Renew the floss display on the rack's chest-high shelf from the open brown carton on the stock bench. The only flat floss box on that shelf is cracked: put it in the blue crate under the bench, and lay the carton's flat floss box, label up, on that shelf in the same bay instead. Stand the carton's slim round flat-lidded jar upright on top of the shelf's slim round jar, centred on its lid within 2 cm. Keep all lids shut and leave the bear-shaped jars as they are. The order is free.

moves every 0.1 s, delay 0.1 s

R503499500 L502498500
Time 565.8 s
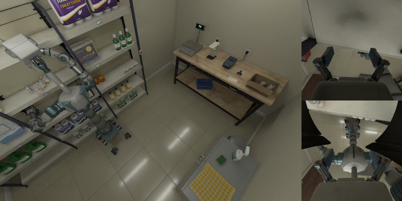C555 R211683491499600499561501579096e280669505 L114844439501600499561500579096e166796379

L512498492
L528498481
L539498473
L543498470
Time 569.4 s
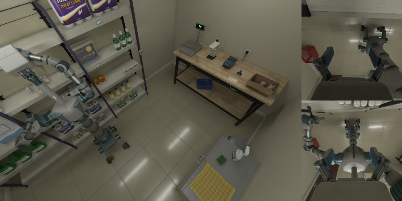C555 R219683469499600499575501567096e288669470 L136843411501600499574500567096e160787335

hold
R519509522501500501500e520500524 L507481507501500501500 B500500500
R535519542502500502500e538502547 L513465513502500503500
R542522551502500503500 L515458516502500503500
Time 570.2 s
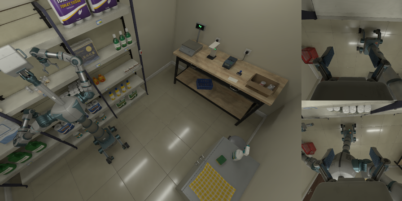C555 R238697493495600504575501566096e312673492 L142822418496600504574500567096e156784338

R525529534502500501500e529519527 L509463510502500502500e487481508
R522533530502500501500e524526531 L510462510502500502500e486479510
R519537527502500501500 L511461512503500502500e487481512
R515542523 L511461513503500502500e488484515
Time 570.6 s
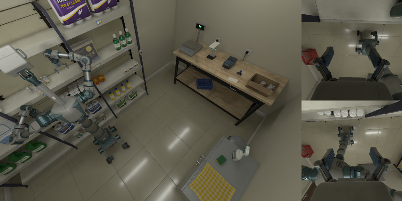C555 R248712508494600506575501567096e326683505 L145806422492599508574501567096e151776341

R511546519501500500500 L511461513503500502500e488483517
R507552513e508529525 L512461513502500502500e487482518
R503555509e504531526 L512461512502500502500e488481519
R499557506500500501500e502525520 L511461513503500502500e489480519
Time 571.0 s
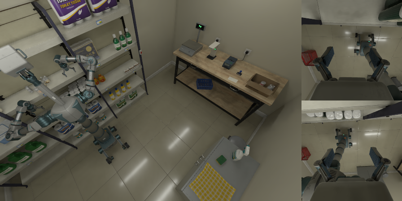C555 R252733515494599508575500566096e333694515 L150790427489599511574501567096e146768348

R498558504e500521516 L511461513503500502500e490479519
R498558503e497519515 L511461512503500502500e491477520
R498559503e494519514 L511461511503500502500e492475520
R498559503e492519514 L511461512502501502500e494473519
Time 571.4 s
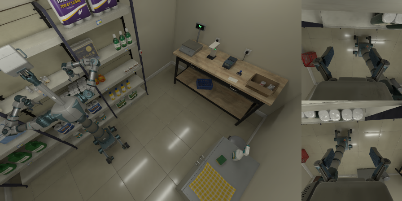C555 R250760517493599508575500566096e334703523 L154773433486598516574500567096e142759356

R499559502e490520514 L511461512502501503500e495470519
R500558501500499501500e491527516 L511461512503500503500e497469517
R503558500e491532517 L511461512503500502500e500468516
R506557498e494537517 L511461512503500502500e501467515
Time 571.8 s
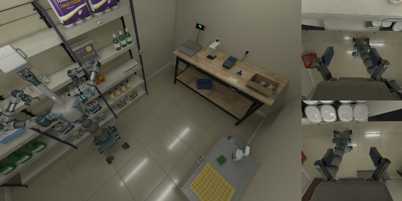C555 R249786518493599508574500567096e330713529 L158757438482596519574501567096e141746364

R509557496e495536514 L511462512503500502500e503466513
R512556495499500500500e498540512 L508466513503500502500e505467511
R515554492e500539510 L503468513502500502500e506469509
R519554490e504541507 L497472515502500502500e506474509
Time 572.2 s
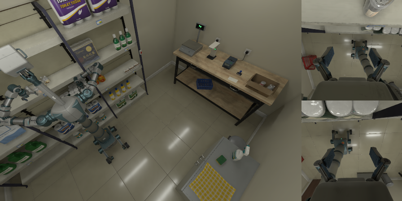C555 R253812516494600507574500567096e328729535 L162742444479595523574500567096e142731370

R521554488e505539505 L492477516502500502494e506479508
R522554487e508541502 L487482516e506481506
R523553486499500500500e507540500 L482485517501500501490e506482505
R523553485e509541498 L476490519501500501500e506484505
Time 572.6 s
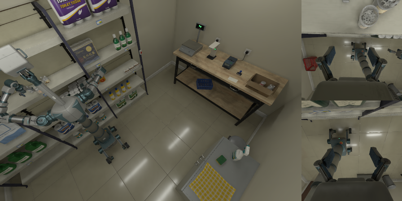C555 R262836511494600507574500567096e331746538 L158733452478594524574500567088e145720373

R523553486e507538496 L472494520501500501495e504490508
R523553486e506536495 L469497520e501497513
R523553486499501500500e507537493 L467499521501500501496e499501517
R523553485 L465500521e499502519
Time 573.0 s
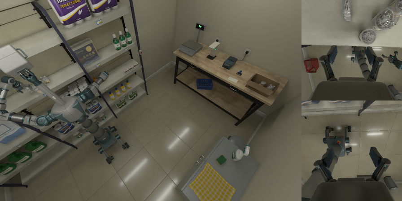C555 R272860504495600506574500567096e334763536 L145731461477594524574500567078e147715376

R522549487500500500500 L468500519
R514530491 L481499511
R505509496 L494500503
hold
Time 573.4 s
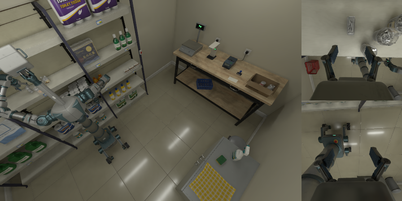C555 R279877500495600505574500567096e334775533 L135731469477594525574500567076e147716383

hold
hold
hold
R500498499 L500499499
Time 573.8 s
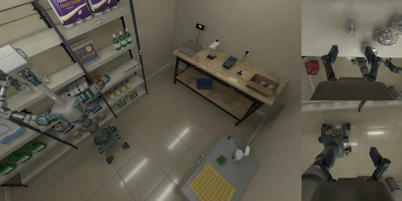C555 R279877500495600505574500567096e334775533 L135731468477594525574500567076e147716383

R501497499
hold
hold
hold
hold
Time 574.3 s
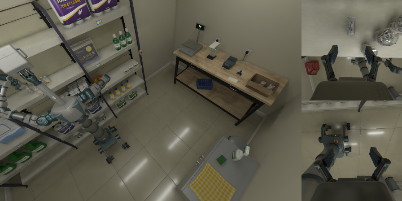C555 R279877500495600505574500567096e335775533 L135731468477594525574500567076e147716383

L489507509500500500487
L479514518500500500478
L477518520
L480518517
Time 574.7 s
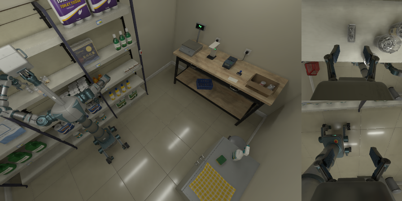C555 R279877500495600506575500567096e335775533 L129735474477594525574500567059e147717387

L485518512
L491518507
L495518505
L496518504e498506503
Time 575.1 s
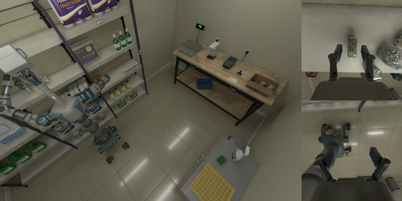C555 R279877500495600505574500567096e335775533 L123744479477594525574500567054e146721392

L497511502
hold
hold
L502498498500500500467
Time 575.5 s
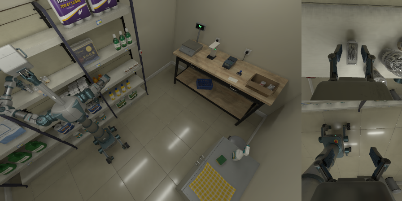C555 R279877500495600505575500567096e335775533 L122748481477594525574500567054e146723392

L501498498
hold
hold
hold
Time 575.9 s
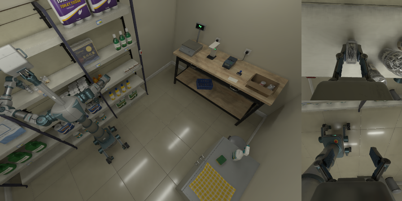C555 R279877500495600505574500567096e335775533 L122748481477594525574500567024e146723392

hold
L501498499501500500496
hold
L501499498
L501499498
hold
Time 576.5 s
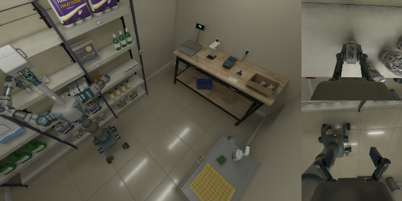C555 R279877500495600505574500567096e335775533 L122748481477594526574500567024e146723392

hold
hold
L504485496
L508473491
L519475480
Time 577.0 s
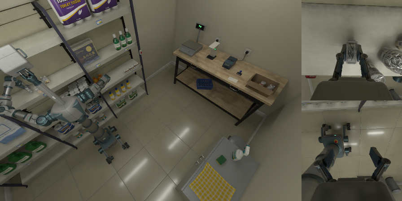C555 R279877500495600505574500567096e335775533 L123744480477594526574500567024e146722392

L530486469
L537492460e498499466
L541497455499500499500e500499463
L543498454
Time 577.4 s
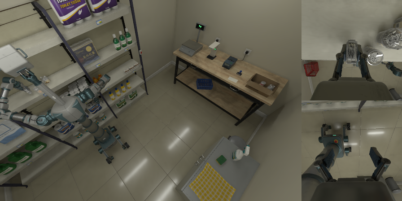C555 R279877500495600505574500567096e335775533 L135739466476593526574500568024e145720381

L542500455
L539506460
R500499500 L536514467
L529527478
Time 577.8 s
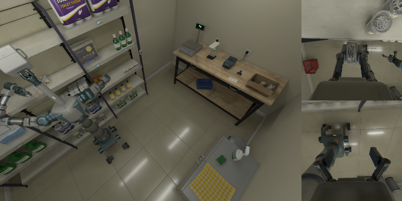C555 R279877500495600505575500567096e335775533 L152741448476594526574500568024e145722365

L523539488e499513487
L517550497e497516492
L513556502e495519497
L512558504500501499500e495520502
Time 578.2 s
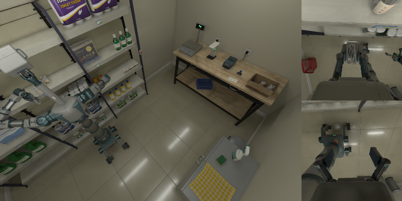C555 R279877500495600505575500567096e335775533 L161760444476594525574501568024e144728359

L512558503e495521503
L513558501e495522503
L513557499e496521505
L513557496
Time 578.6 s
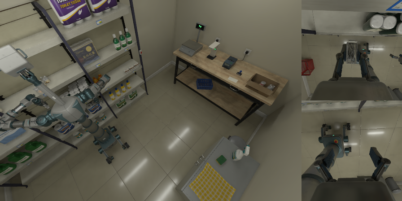C555 R279877500495600505574500567096e335775533 L165786445477594525574501567024e142736360

L513556494
L511556493
L509557493
L510557489e500526502
